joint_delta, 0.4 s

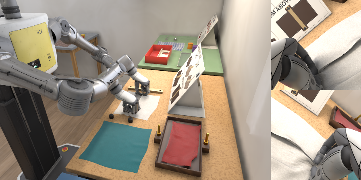R joints 72 16 -82 94 -146 87 -81, 530 101 1, 1 0 -100, 100 -5 1, 0, tips 18 38 120, 19 60 121, 7 47 77, -11 44 69. L joints 11 50 -35 124 18 -71 52, 541 291 1, 2 -1 -100, -100 5 -2, 0, tips 18 -40 120, 20 -59 121, 7 -47 76, -11 -44 67. Torso joints 719. Base. Camera 809 -685 627, -26 82 -50, 96 29 -3

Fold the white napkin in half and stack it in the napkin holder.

R499498497497498500500500t500511497i501492496m500500496r500500496 L505506505512511486501502t499502501i499495502m500500503r500501503 B500500500
